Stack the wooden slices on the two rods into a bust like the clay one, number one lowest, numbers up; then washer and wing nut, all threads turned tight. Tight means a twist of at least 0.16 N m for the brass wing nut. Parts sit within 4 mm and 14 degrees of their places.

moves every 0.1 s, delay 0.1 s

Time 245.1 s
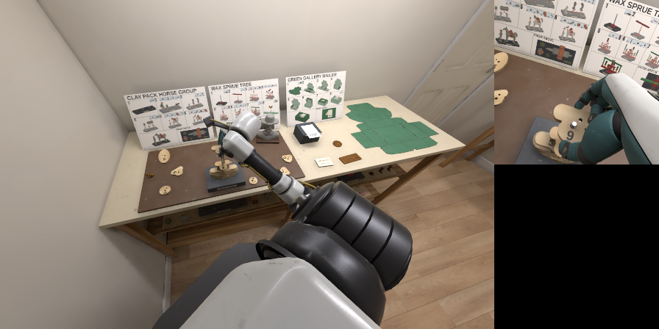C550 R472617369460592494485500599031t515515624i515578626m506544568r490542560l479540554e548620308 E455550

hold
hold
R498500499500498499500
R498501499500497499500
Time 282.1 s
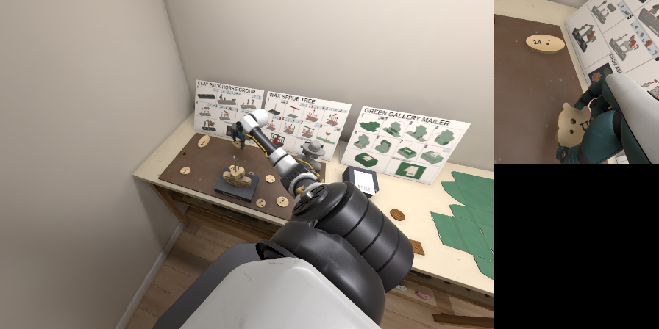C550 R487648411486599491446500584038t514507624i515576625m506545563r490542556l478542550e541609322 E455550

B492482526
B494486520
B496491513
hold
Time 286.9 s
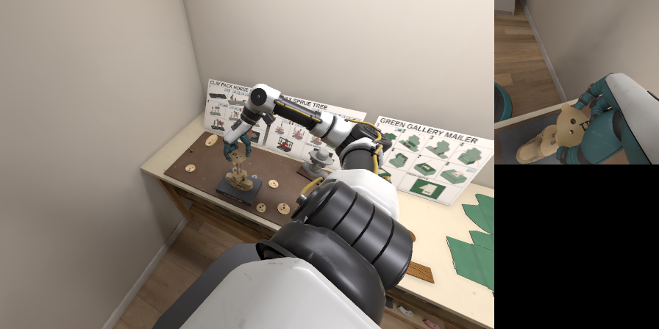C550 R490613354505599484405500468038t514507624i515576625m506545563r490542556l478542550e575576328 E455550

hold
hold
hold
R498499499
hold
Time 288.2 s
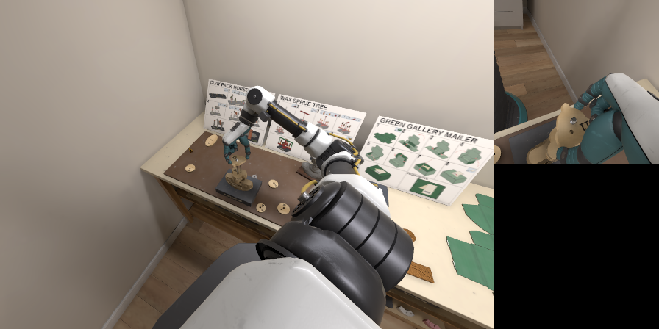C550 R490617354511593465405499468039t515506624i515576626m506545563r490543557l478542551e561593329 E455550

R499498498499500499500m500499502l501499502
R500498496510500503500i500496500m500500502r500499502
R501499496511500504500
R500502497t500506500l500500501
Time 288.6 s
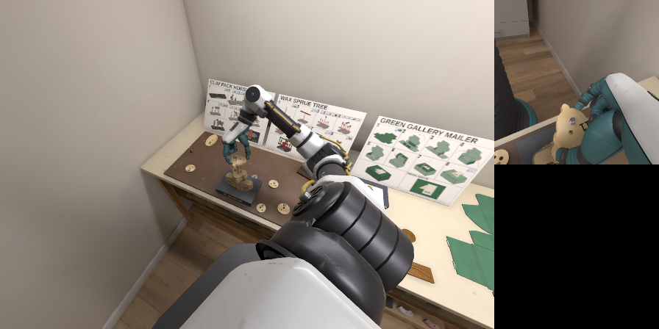C550 R490617354511593466405500468039t514506624i515576625m506544566r490542559l479541553e564591328 E455550

R499504499500500500500m500500501r500500501
R498505500498500499500
R498505500497500499500t501506500l501500501
R499505499497500499500m500500501
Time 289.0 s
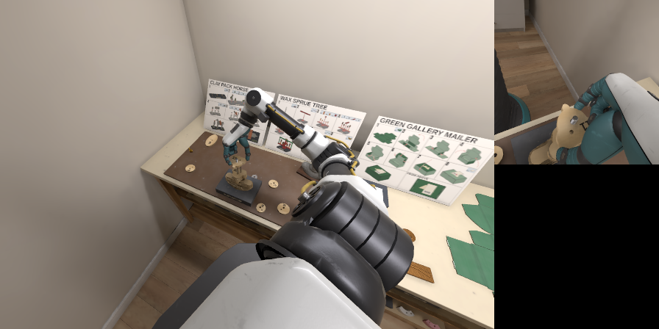C550 R490619354511594467405500468039t514506624i515576626m506544567r490542560l478541554e563593328 E455550

hold
hold
hold
R500510499t500508500i501494499
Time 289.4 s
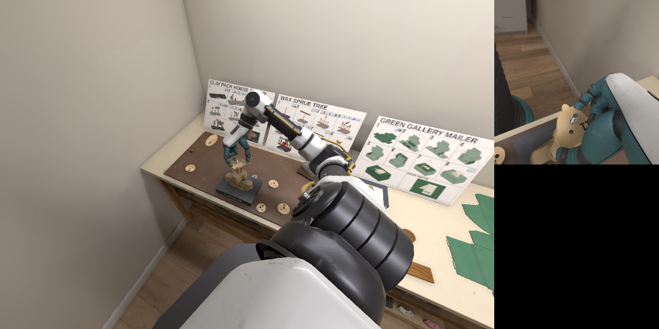C550 R490620354512593465405500468039t515506624i515576626m506544568r490542560l479540555e562594328 E455550

R500521499t500513500i501490499m500500499r500500499l500500499
R500530499t500514500i501489498m500500497r500501498l500501498
R499530499t501515499i501488498r500501497
R499525499m500500497l500501498
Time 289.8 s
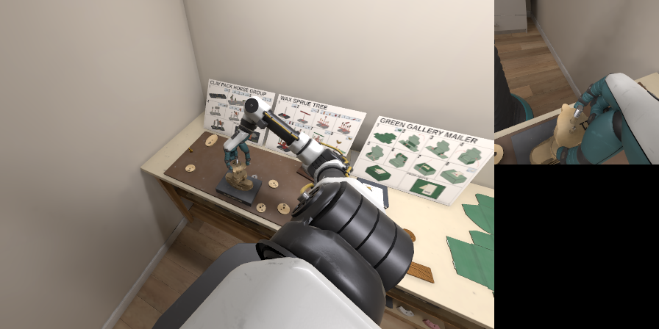C550 R490628354511593465405499468038t514507624i515576626m506544567r490542559l478541554e561598326 E455550

R499517499t501510500i501490499
R500508498t500503500i500497500m500500501r500500501l500499500
Rt500499500i500501500l500499501
Rt500497500i500504500
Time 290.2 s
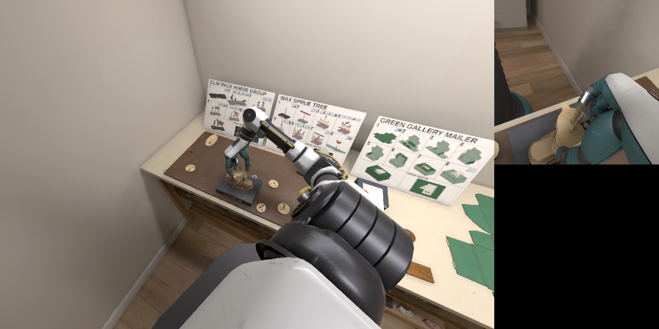C550 R490636354511593464405500468039t515506624i515576626m506544564r490542557l478541552e559602323 E455550

Rt500495500i500505500
Ri500511499m500500504r500500502l501500502
Rt500499500i500508500m500500506l500500502
Rt501505500i501505500m500500506r500497504l501498503
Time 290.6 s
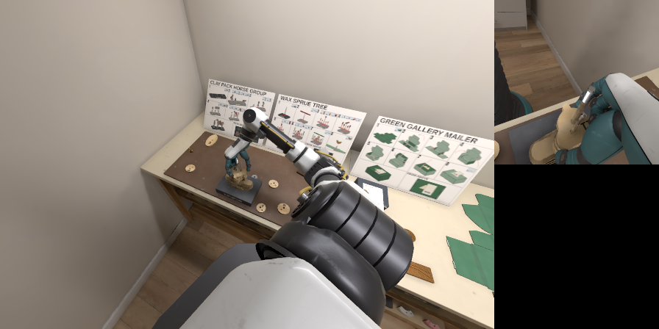C550 R490636354512593465405500468046t514502624i514582626m506544567r490542559l478541553e559602323 E455550

Ri501500500m500500505r500498505l501498503
Rr500498503l501499503
Rr500500502
Rt500502500r500500502l500500502
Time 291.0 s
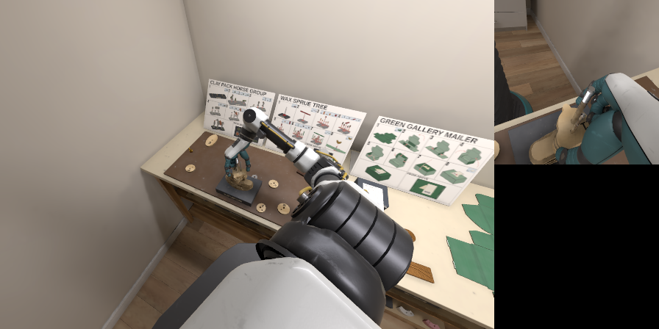C550 R490636354512593465405500468044t515506624i515586625m506544574r490540565l479539558e559602323 E455550

hold
Rt500502500l500500502
R498494503t500501500i500501500
R496487509
R495484520501502500500
R496486533502505500500
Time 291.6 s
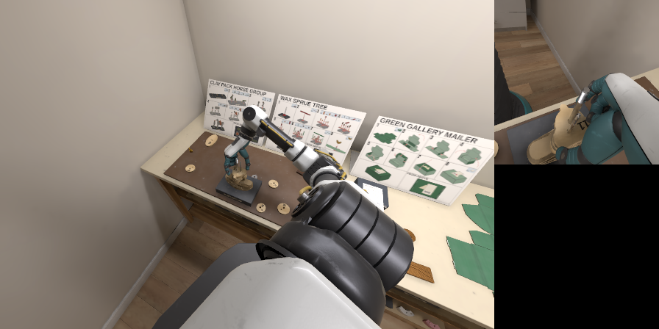C550 R489633357511593465405500468044t515507624i515587625m506544574r490540566l479539560e556601325 E455550

R501492541504510501500t500499500
R508500542506514501500
R516506539508517501500
R520510536509518501500
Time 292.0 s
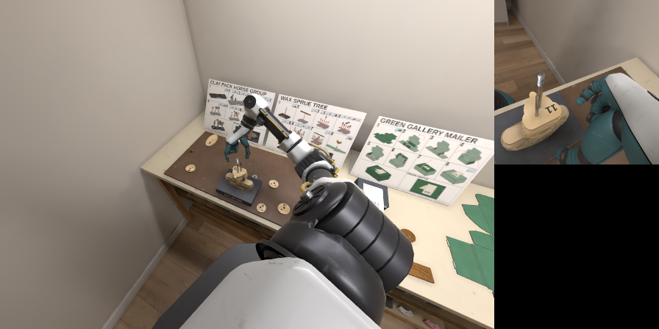C550 R491631373505595469402500483044t515506624i515587625m506544574r490540566l479539560e554598328 E455550

R524514533509519500500
R527517531509518500500
R526516527508516500500
R522514521506513500500
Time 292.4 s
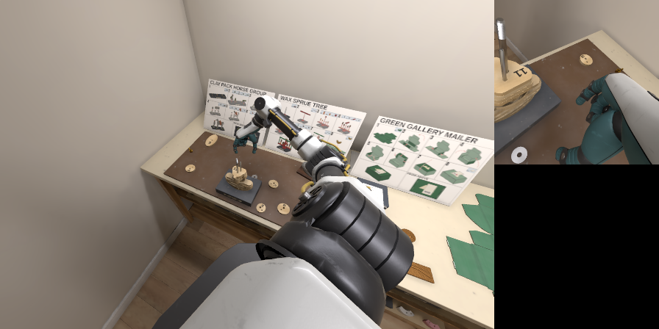C550 R500638387498598479400500508044t515506624i515587625m506544574r490540566l479539560e563594327 E455550

R514509512504508499500
R507503505502504499500
hold
R499498499501500500500
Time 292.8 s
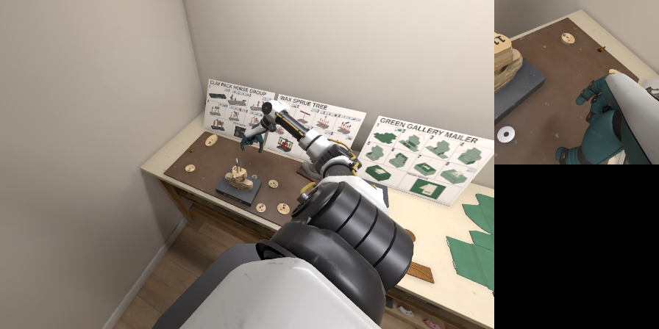C550 R505641392497599483402500518045t515506624i515587625m506544574r490540566l479539560e565592326 E455550

hold
hold
B500504494
B501512483
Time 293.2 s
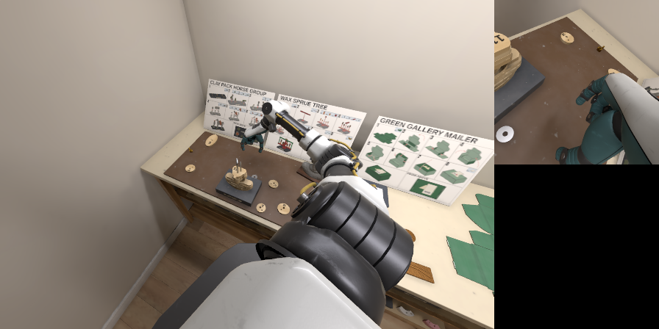C550 R505641392497599484402500518045t515506624i515587625m506544574r490540566l479539560e565592326 E455550

B502521470
B502529458
B503535448
B504542439
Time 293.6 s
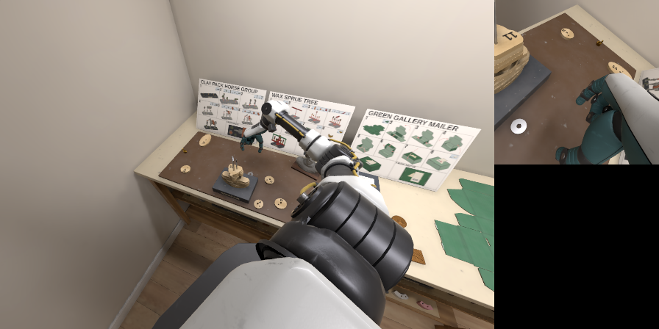C551 R504641391497599484402500518045t515506624i515587625m506544574r490540566l479539560e565592322 E455550

B506547431
B506550426
B506551424
B506553422
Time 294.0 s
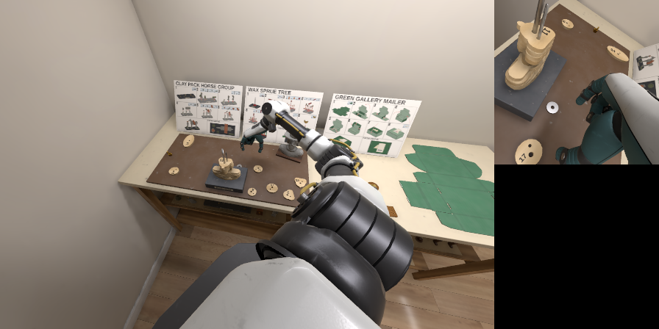C550 R505641392497599484402500518045t515506624i515587625m506544574r490540566l479539560e566592322 E455550

B507552423
B506550426
B505547432
B505541439
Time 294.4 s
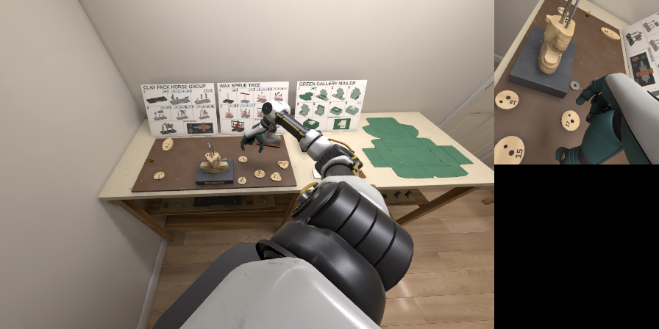C550 R505641393497599484402500518045t515506624i515587625m506544574r490540566l479539560e566592324 E455550

B504535448
B502527459
B501519472
B501511484
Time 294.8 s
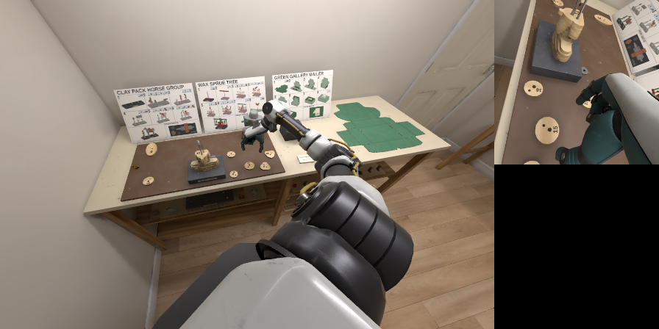C550 R506641393497599484402500518045t515506624i515587625m506544574r490540566l479539560e566592328 E455550

hold
hold
hold
hold
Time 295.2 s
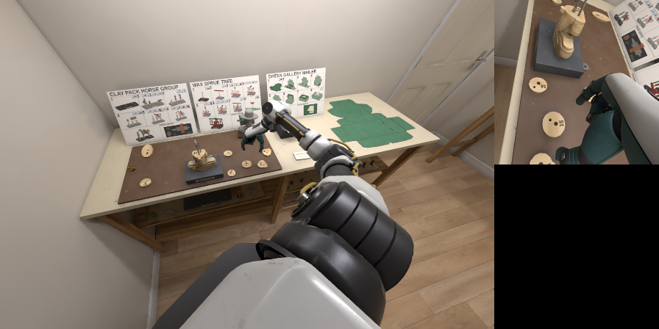C550 R505642393497599484402500518045t515506624i515587625m506544574r490540566l479539560e565592326 E455550

hold
hold
hold
hold
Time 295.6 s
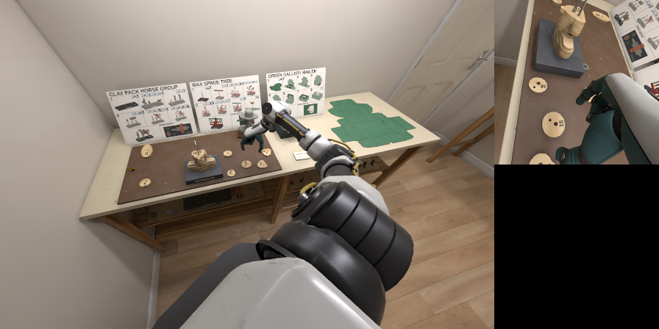C550 R505641392497599484402500518045t515506624i515587625m506544574r490540566l479539560e566592326 E455550

R500499499
hold
hold
R507503505502504500500
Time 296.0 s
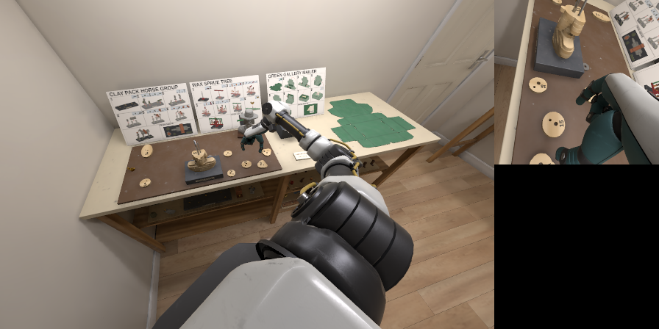C550 R505642392497599484402500518045t515506624i515587625m506544574r490540566l479539560e565592326 E455550

R515508513504508499500
R524513521505513498500
R528515525505516498500
R529514527506517498500
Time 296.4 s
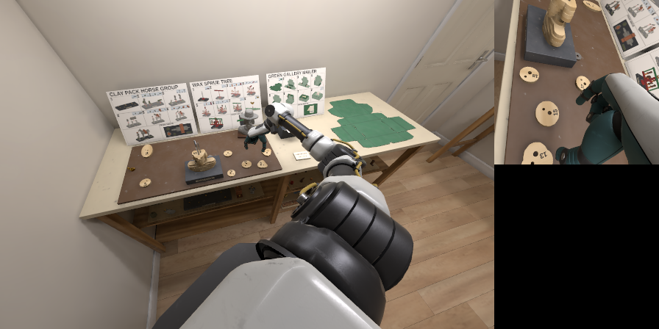C550 R512646399497599489405500530045t515506624i515587625m506544574r490540566l479539560e568591325 E455550

R527512527506517498500
R524510527506517497500
R521510525505517497500
R515511520504513498500
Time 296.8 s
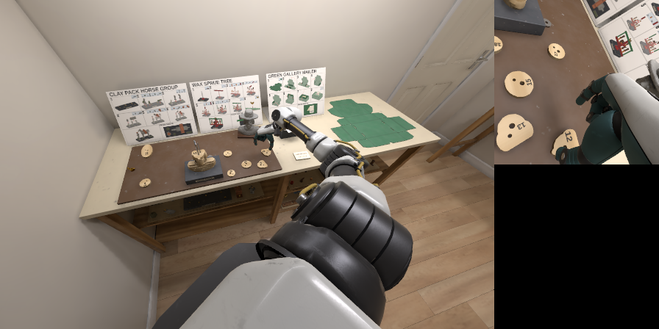C550 R523651410498600497414500552045t515506624i515587625m506544574r490540566l479539560e567592325 E455550

R510512514503509498500
R504508507
R501502501501502499500
hold
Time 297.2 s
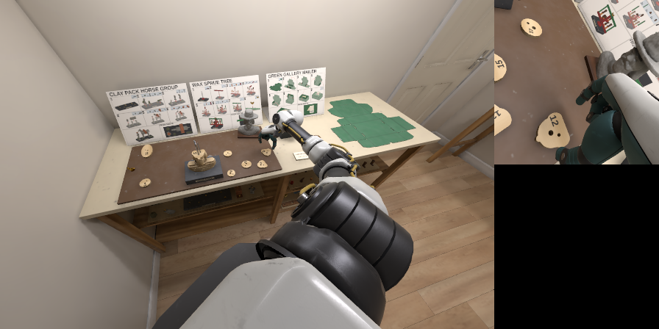C550 R526656416500600500421500561045t515506624i515587625m506544574r490540566l479539560e564595325 E455550

hold
hold
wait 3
R500497498
hold
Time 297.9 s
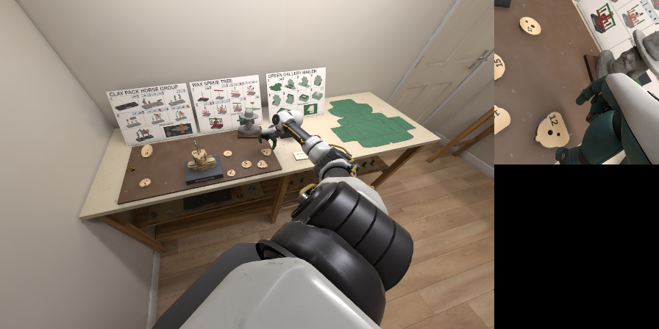C550 R526656416500600500421500561045t515506624i515587625m506544574r490540566l479539560e564595325 E455550

hold
hold
R499509494500501500500t500501500
R498519489
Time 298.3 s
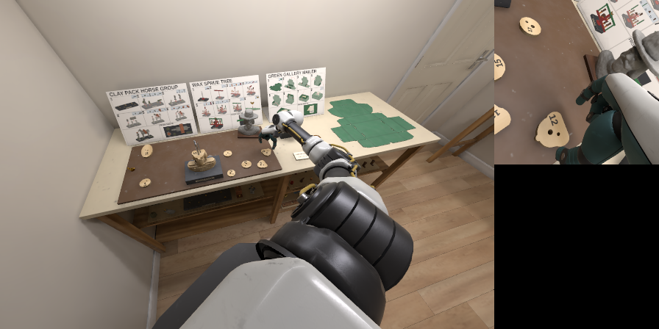C550 R527656416500600500421500561045t515506624i515587625m506544574r490540566l479539560e565595325 E455550

R497523489
R498518494
R499514498
R499511499
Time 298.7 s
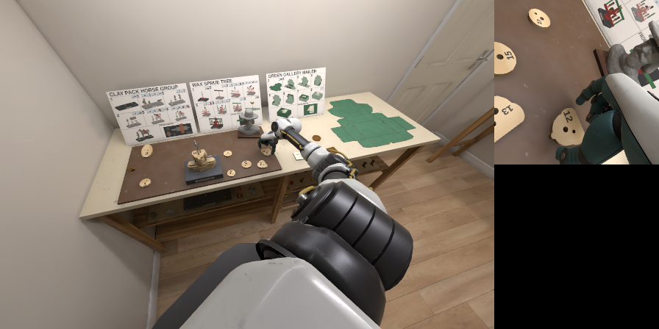C550 R526664413500600500421500562044t515507624i515587625m506544574r490540566l479539560e563599323 E455550

R499506499
hold
hold
Rt500505500i500494500
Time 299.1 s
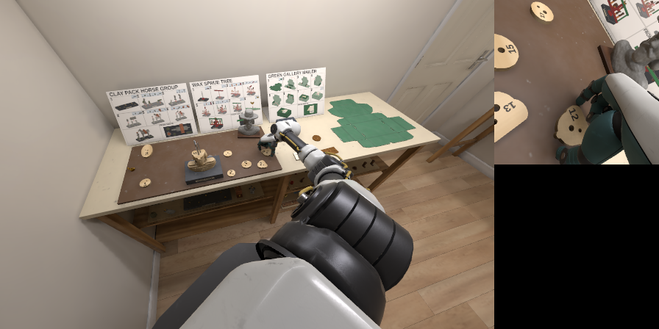C550 R526667413500600500421500562044t515507624i515587625m506544574r490540566l479539560e562600323 E455550

hold
Rt500505500
Rt500504500i500494500
Rt500504500i500494500
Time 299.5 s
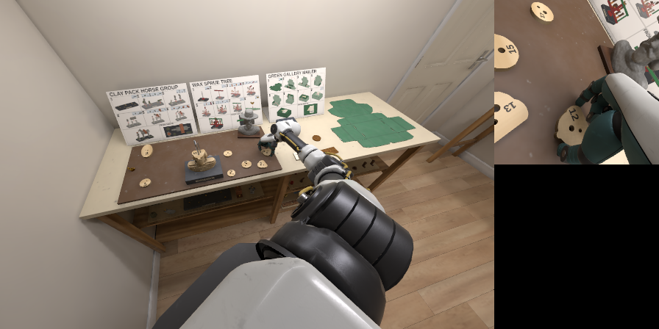C550 R526667413500600500421500562036t515512624i515583625m506544574r490540566l479539560e562600323 E455550

hold
Rt500501500i500497500
Rt500505500i501493500m500500499r500500499l500500498
Rt500510499i501488499m500500497r500500497l501500497
Ri501487499
R500497499t501511499i501486499m500500497r500500497l501501497
R500491498m500500497r500500497
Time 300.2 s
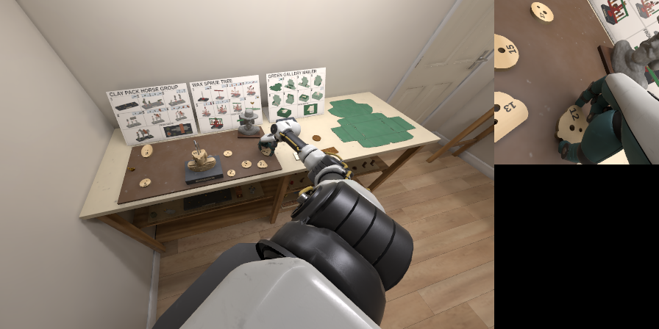C550 R526667413500600500421500562034t515514624i515582625m506544571r490540563l479539557e562600323 E455550

R498483498t501511499m500500497l501500498
R489472496i501488499m500500497r500500497l500500498
R479466493m500500497l500500498
R467465490
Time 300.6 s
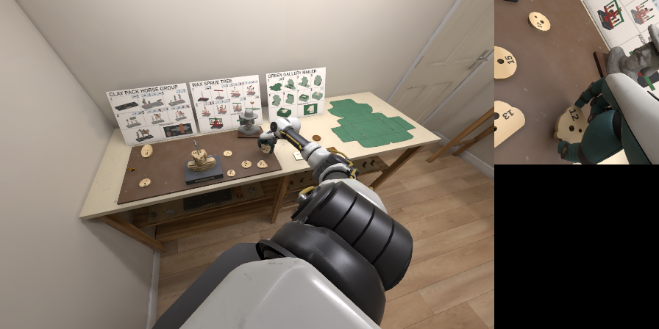C550 R522658412500600500421500562034t515513624i515581625m506544567r490540560l479540554e566597322 E455550

R460467488500499500500m500500497r500501497l500501498
R455469487
R454470486500499500500
R455471485499499500500m500501498r500501499l500501499
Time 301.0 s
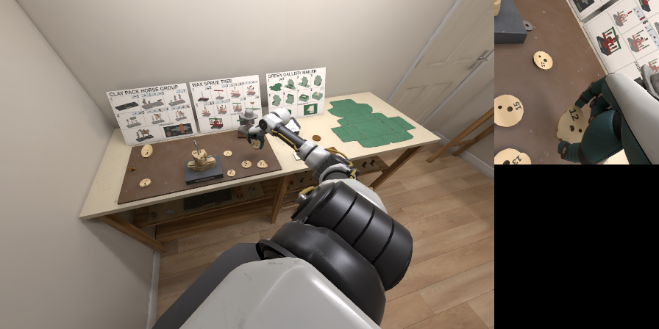C550 R506646407500600500421500561034t515513624i515581625m506544564r490541557l479541552e563599323 E455550

R456470484499498500500
R457468483500498500500
R457467483r499501499
R458467483500499500500
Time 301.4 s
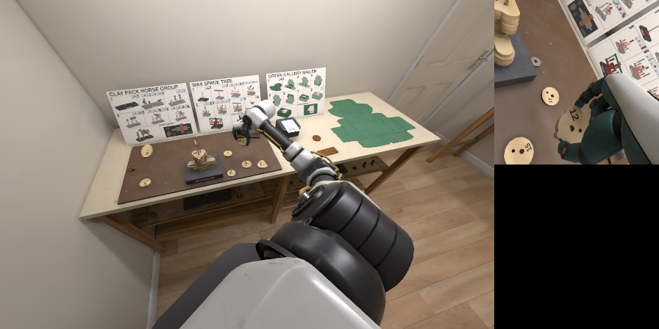C550 R488634401500600500420500559034t515513624i515581625m506545563r490542557l478541551e552605324 E455550

R458467484500498500500
R458467486
R456467488
R455469488
